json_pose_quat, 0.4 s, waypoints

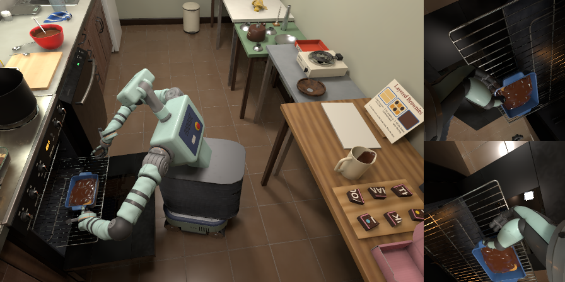R 657 17 567, 76 54 -37, -30 -22 -93, 26, tips 13 20 104, 18 59 105, 4 59 106. L 557 361 558, 65 -74 -18, 11 -14 98, 19, tips 13 -23 104, 18 -54 105, 3 -54 105. Base. Camera -157 895 1858, 7 -66 -75, -99 -15 4
{"right": {"position": [0.657, 0.017, 0.567], "rotation": [0.498, -0.736, 0.379, -0.259], "gripper": 0.026, "thumb": [0.013, 0.020, 0.104], "index": [0.018, 0.059, 0.105], "middle": [0.004, 0.059, 0.106]}, "left": {"position": [0.557, 0.361, 0.558], "rotation": [0.598, 0.720, 0.267, 0.231], "gripper": 0.019, "thumb": [0.013, -0.023, 0.104], "index": [0.018, -0.054, 0.105], "middle": [0.003, -0.054, 0.105]}, "base": [0.000, 0.000, 0.000]}

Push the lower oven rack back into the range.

{"right": {"position": [0.631, -0.069, 0.627], "rotation": [0.469, -0.766, 0.376, -0.228], "gripper": 0.027, "thumb": [0.013, 0.020, 0.105]}, "left": {"position": [0.527, 0.353, 0.573], "rotation": [0.623, 0.593, 0.373, 0.348], "gripper": 0.008, "thumb": [0.013, -0.027, 0.104], "index": [0.018, -0.046, 0.105], "middle": [0.003, -0.047, 0.105]}}
